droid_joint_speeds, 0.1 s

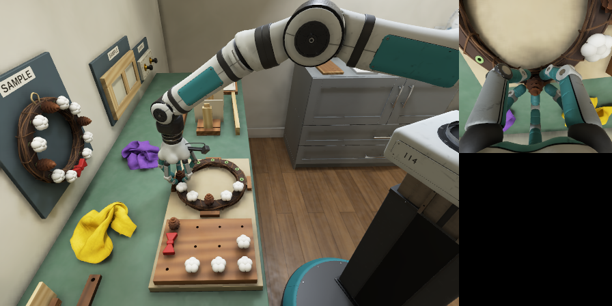R joints 42 73 54 0 53 -48, 579 -467 75, 0 0 -100, 99 10 0, 36, tips 0 -27 146, 25 -9 146, 16 20 146, -15 20 145, -25 -8 146. Torso joints 864. Base. Camera 657 154 649, -31 -72 -62, -92 40 -1

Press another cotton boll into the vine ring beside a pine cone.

[-0.01, -0.26, 0.19, 0.00, 0.06, 0.01, 0.76, 0.000, 0.000, 0.000, 0.000, 0.000, 0.000, 0.000, 0.000, 0.000, 0.000, 0.000, 0.000, 0.000, 0.000, 0.000, 0.000, 0.000, 0.000, 0.00]
